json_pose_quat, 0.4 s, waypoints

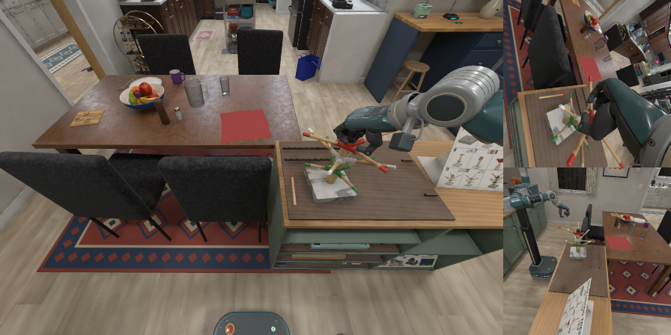R 492 -266 377, 13 -16 -98, 73 68 -1, 11, tips 17 29 106, 17 65 108, 7 43 74, -10 40 66, -21 39 60. Base. Head 0 50. Camera 129 -6 730, 64 0 -77, 0 -100 0
{"arm": {"position": [0.492, -0.266, 0.377], "rotation": [0.093, 0.395, 0.913, -0.046], "gripper": 0.011, "thumb": [0.017, 0.029, 0.106], "index": [0.017, 0.065, 0.108], "middle": [0.007, 0.043, 0.074], "ring": [-0.010, 0.040, 0.066], "little": [-0.021, 0.039, 0.060]}, "base": [0.000, 0.000, 0.000], "head": [-0.001, 0.873]}

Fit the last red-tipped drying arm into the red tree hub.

{"arm": {"position": [0.477, -0.227, 0.313], "rotation": [0.096, 0.626, 0.773, -0.041], "thumb": [0.017, 0.028, 0.106], "index": [0.018, 0.065, 0.108], "middle": [0.007, 0.044, 0.074]}, "head": [-0.003, 0.872]}
